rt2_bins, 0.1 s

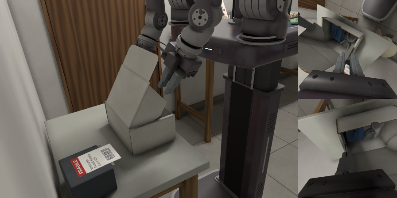R 350 -104 1012, 54 5 -84, -1 100 6, 3. L 337 119 1054, 29 -39 -87, -17 88 -45, 19. Base. Camera 647 672 1346, -37 -81 -46, -89 45 -8

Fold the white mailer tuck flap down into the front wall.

0 128 128 128 128 128 128 243 128 130 131 115 138 130 204 128 128 128
